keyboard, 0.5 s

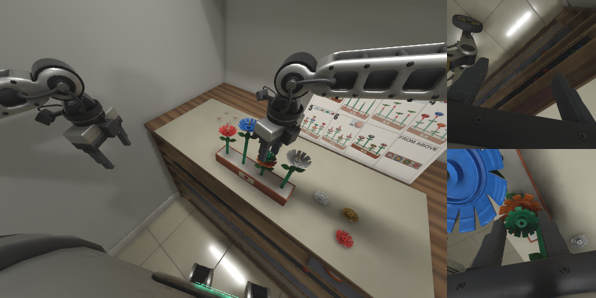R 125 314 270, 0 100 0, 82 0 57, 40. L -307 326 284, 0 100 0, 10 0 99, 78. Base. Camera 468, 0 74 68, 100 0 0

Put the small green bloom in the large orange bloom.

R> f8 w1 x5
